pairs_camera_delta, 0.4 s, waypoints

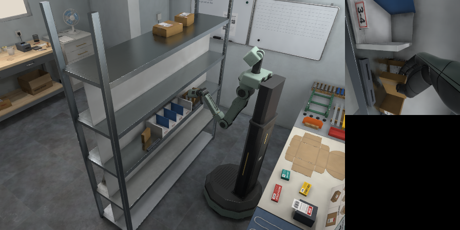R 212 -191 2554, 19 9 98, -97 -15 20, 22, tips 20 36 148, 31 77 150, 8 77 150, -14 50 70. Base. Camera 1440, 1 -81 -58

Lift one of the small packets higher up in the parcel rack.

position x=+50 y=+7 z=-52 rotation rx=-5.1 ry=+0.3 rz=+1.1 grip=-15 thumb thumb_x=+2 thumb_y=+16 thumb_z=-4 index index_x=-1 index_y=-9 index_z=-2 middle middle_x=-1 middle_y=-8 middle_z=-3 ring ring_x=+0 ring_y=+1 ring_z=-2
